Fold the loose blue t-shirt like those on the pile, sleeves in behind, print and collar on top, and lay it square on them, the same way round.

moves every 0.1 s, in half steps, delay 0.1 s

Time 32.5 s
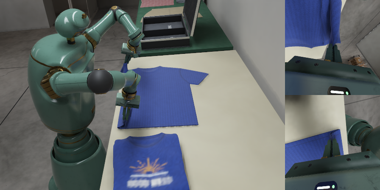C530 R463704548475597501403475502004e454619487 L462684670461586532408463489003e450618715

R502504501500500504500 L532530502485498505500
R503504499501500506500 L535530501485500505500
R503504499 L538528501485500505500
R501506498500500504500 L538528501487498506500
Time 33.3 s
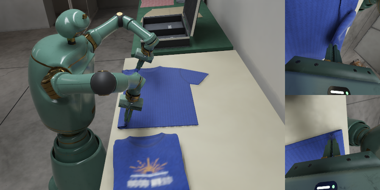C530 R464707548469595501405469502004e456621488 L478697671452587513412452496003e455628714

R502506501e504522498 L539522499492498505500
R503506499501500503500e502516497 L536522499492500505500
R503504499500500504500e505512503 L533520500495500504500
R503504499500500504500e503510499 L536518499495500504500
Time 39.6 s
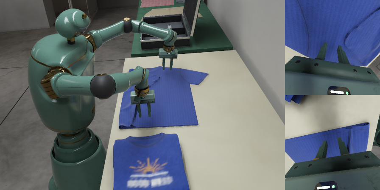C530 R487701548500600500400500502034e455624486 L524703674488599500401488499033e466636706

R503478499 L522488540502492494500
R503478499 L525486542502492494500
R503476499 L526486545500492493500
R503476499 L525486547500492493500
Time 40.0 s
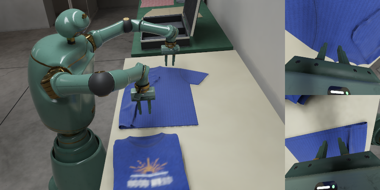C530 R488697548500600500400500502034e454621487 L529700683492600500401492494033e465636706

R502476501 L525486547502492494500
R502476501 L524486544502492494500e502494497
R503478499 L523488538502494494500e503492495
R501480498 L522486536502494494500
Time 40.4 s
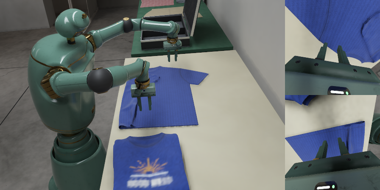C530 R489692548500600500400500502034e453618487 L535698693496600499401496488033e465635706

R501484498 L519490534500494496500
R503486499 L515492529500494496500
R502488501e502500501 L510492521
R500492500 L505494510501498498500
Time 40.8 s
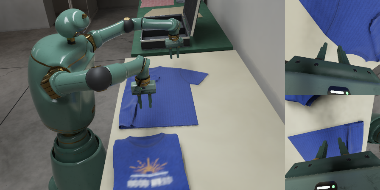C530 R489689548500600500400500502034e453616487 L539696699499600500401499484033e467635705

hold
hold
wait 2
L500498500
hold
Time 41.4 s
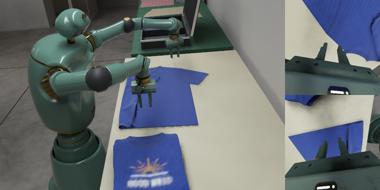C530 R489688547500600500400500502034e453616487 L539695700500600500401500483033e467635705

R498498496500502500500
R499496490502506501500
R500494481504510500500
R501490472507514500500
R500488467509518501500e470498469
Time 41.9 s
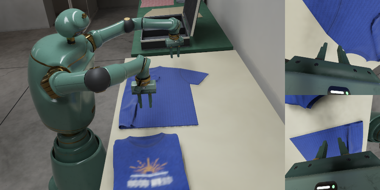C530 R490687545500600502400500506034e451616485 L540695700500600500401500483033e467635704

R499486461513524501500e462492466
R498484456516528501500e454494461
R497482453518530502500e451500459
R495482449521534501500e444510454
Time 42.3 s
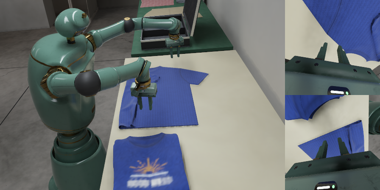C530 R490684537500599511403498523034e443615477 L540695700500600500401500483033e467635704

R496478447526538500500e433510452
R491478447531538501500e426514452
R491476447533540500500e419522452 L497498501
R491476447537544498500e415536455
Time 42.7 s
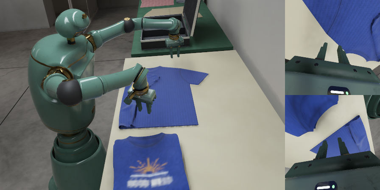C530 R489680526505595530413490548034e428618466 L539695700500600500401500483033e467635705

R490476449542544498500e408546458
R489476447545544496500e406552465
R488480449545540493500e407564474
R483484453544532488500e408578481
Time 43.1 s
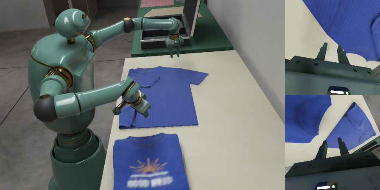C530 R487675514521582553432473568034e409627457 L539695700500600500401500483033e467635705

R477492462538518482500e417586492
R478502479525502476500e438586500 Le501500498
R482510498513488473500e462586507
R487512520508478469500e484588511
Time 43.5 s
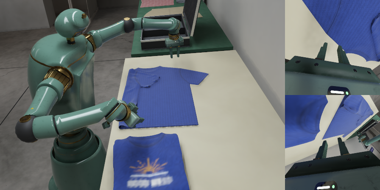C530 R483673505539561569438462569034e391645455 L539695700500600500401500483033e467635705

R490514538504472467500e500584514
R497510553503468466500e520580517
R503504566502464463500e534578522
R510502578501462462500e551578528
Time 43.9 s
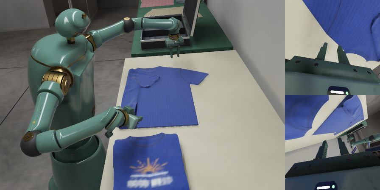C530 R481676512538549579418477553034e391663458 L539695700500600500401500483033e467635705

R517502580501464465500e567574533
R528508578500466471500e581568540
R545518574499470480500e595558549
R559528571494474491500e606546557
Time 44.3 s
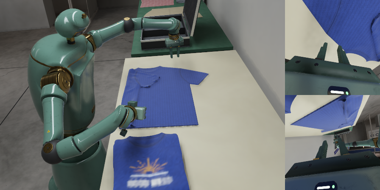C530 R485677529526540588404500528034e405679465 L539695700500600500401500483033e467635705

R568540572487478501500e616534568
R573548578480480509500e620518575
R571550582474482512500e619498581
R565546584466482512500e617482585
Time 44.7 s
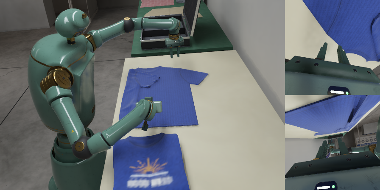C530 R499685546509547588400502508034e430687480 L539695700500600500401500483033e467635705

R557538582460482510500e608466587
R550530577455484507500e600454588
R543520566451486502500e585444586
R537510553449488498500e571440582
